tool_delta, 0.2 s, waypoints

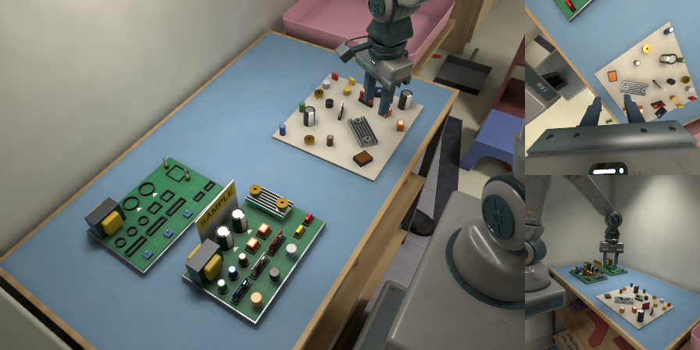R 196 592 692, 0 100 0, -44 0 90, 41. Base. Camera 774, -5 76 65, 100 6 0

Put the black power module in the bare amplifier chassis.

R512502623500500494500 B500500500
